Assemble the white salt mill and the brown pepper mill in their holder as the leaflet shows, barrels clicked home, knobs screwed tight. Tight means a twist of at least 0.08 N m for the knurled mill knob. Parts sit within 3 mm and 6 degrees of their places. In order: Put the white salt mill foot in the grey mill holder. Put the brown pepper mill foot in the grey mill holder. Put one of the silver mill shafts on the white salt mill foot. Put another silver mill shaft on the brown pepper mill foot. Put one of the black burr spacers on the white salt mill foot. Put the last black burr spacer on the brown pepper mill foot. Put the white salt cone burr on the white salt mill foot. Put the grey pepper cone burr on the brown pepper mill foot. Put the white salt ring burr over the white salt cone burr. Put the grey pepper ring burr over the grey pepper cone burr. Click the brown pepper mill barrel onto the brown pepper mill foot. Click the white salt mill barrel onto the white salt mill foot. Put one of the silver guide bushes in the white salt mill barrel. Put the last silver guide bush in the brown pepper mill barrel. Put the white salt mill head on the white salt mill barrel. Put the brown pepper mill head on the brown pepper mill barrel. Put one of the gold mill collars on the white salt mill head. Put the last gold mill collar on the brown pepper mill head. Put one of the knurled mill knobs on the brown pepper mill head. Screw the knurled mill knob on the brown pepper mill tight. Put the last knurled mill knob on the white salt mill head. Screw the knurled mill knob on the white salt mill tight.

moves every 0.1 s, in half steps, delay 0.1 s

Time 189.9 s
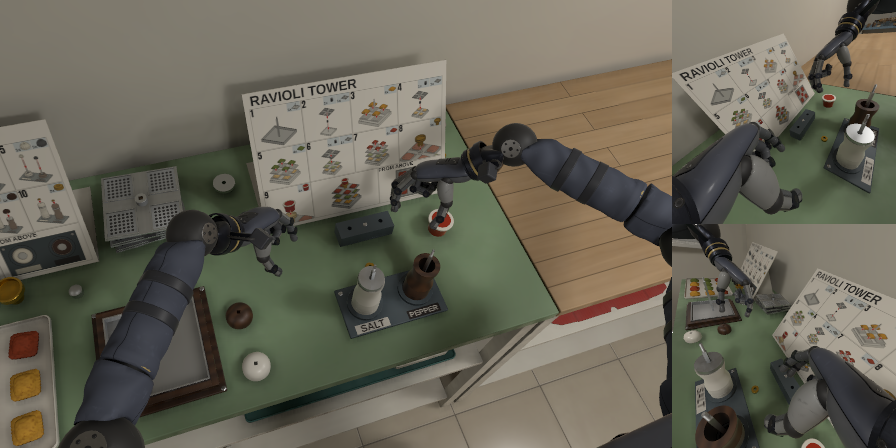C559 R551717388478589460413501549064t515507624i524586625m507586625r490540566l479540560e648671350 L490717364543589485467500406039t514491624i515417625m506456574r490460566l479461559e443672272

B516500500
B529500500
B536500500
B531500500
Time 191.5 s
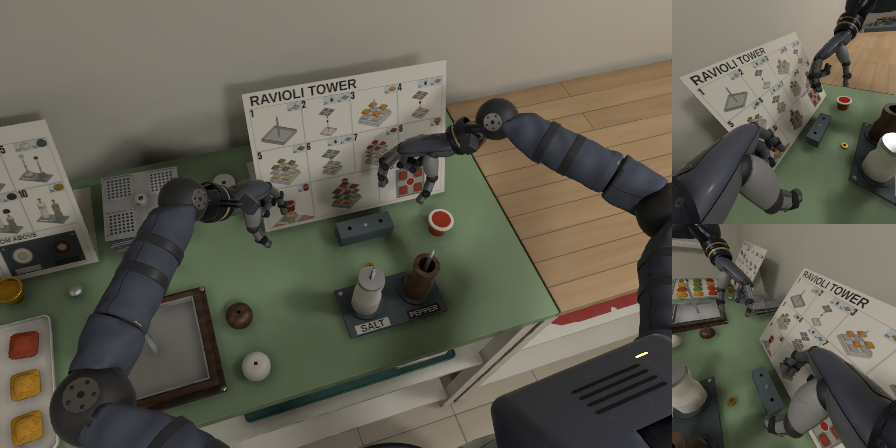C559 R546716401478589460413500549064t515507624i524586625m507586625r490540566l479540560e642671364 L485717378543589485467500406039t514491624i515417625m506456574r490460566l479461559e438672286

L468522534500468500500
L470520533500464500500
L470516530500462500500
L473516530501464502500
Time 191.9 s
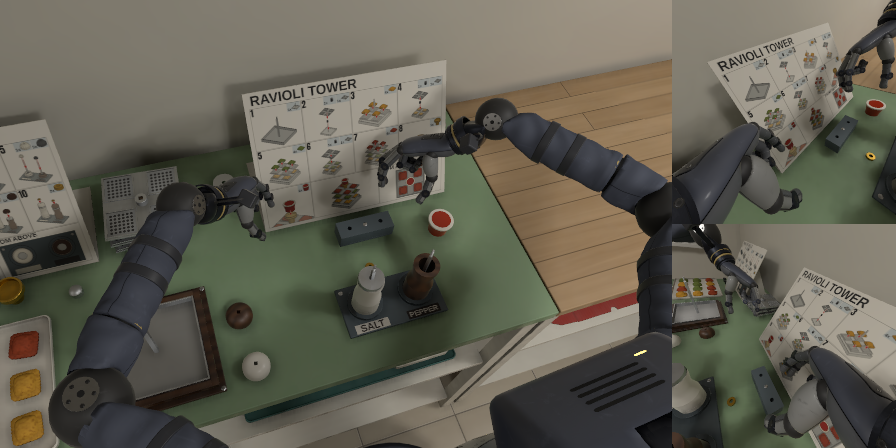C559 R546717402478589460413501549064t515507624i524586625m507586625r490540566l479540560e642671364 L479721385545589494489500401039t514491624i515417625m506456574r490460566l479461559e437672286

L470518533501464502500e504488507
L470520535500464500500e506484511
L471520534500464500500e507484512
L471520531501462502500
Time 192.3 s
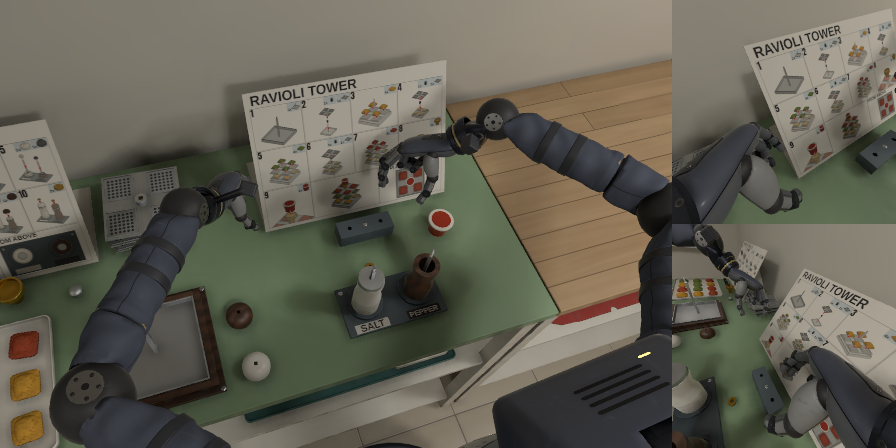C559 R546716402478589460413500549064t515507624i524586625m507586625r490540566l479540560e642671364 L473725393545589507516500401039t514491624i515417625m506456574r490460566l479461559e438670287

L471518531501462502500
R500498500 L473516533500464500500
L471518534500464500500
L471520534500464500500
